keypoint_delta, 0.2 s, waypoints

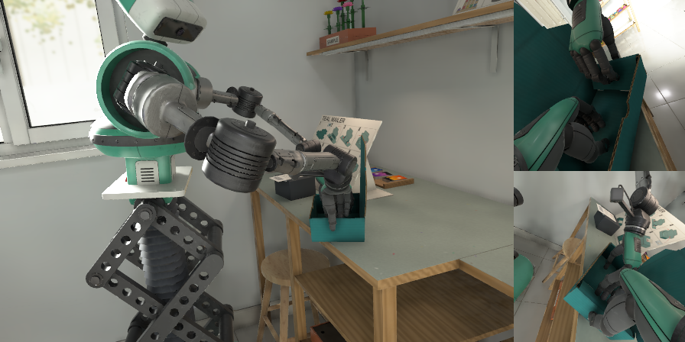R 163 372 925, 2 100 4, 8 -4 100, 29, tips 15 26 124, 21 70 124, 4 70 125, -12 67 122, -27 69 109. L 194 404 1054, 2 100 -2, -57 3 82, 19, tips 15 -30 124, 21 -63 125, 4 -64 125, -12 -63 122, -28 -66 109. Base. Camera 422, -2 23 97, 100 9 0

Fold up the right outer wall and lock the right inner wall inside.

R502513509500498500496503471t500505499i500497500m500498500r500498500l500498500 L497518502496501501501500493t508502501i500499500m500500500r500500500l500500500
